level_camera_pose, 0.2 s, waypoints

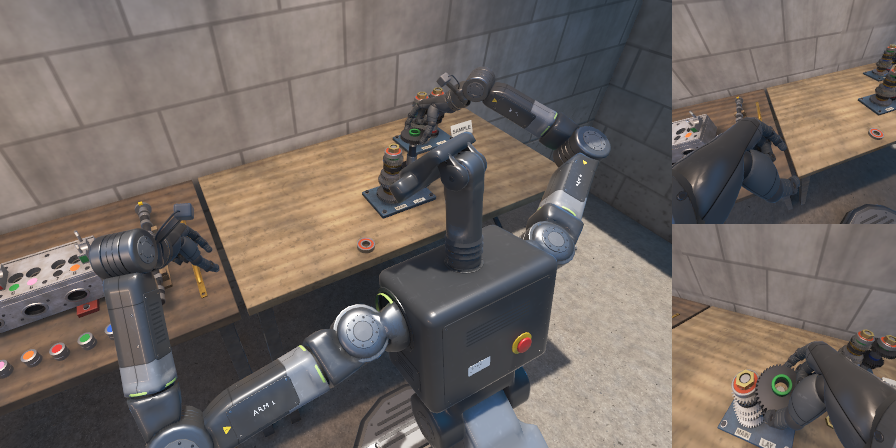R 202 615 1063, -45 86 -21, -42 0 91, 47, tips 15 4 125, 14 89 125, 7 45 62, -10 42 56, -22 42 51. L -284 586 560, 45 87 22, 44 0 -90, 27, tips 15 -18 124, 15 -76 125, 7 -43 74, -10 -40 66, -21 -39 59. Base. Camera 842, -3 67 74, 100 5 0
R550654516455586479458500591047t500500500i500500500m500500500r500500500l500500500 L429646390545587522544500410027t500500500i500500500m500500500r500500500l500500500 B500500500

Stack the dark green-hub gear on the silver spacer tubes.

R550657516455586479458500591032t502533496i503466495m500500501 Lm500500499l499500500
